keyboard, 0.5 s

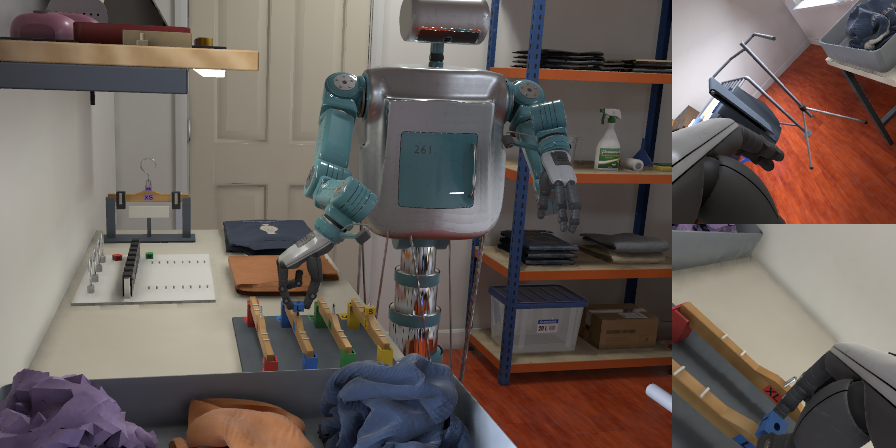R -55 440 1332, 0 100 1, -98 0 -19, 8, tips 15 30 124, 16 61 125, 7 44 64. L 448 283 1443, 0 100 0, -15 0 99, 96, tips 15 12 123, 21 -106 124, 4 -106 125. Base. Camera 548, 1 21 98, 100 -4 0

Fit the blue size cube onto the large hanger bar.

R> f11 x8 thumb 1 0 0
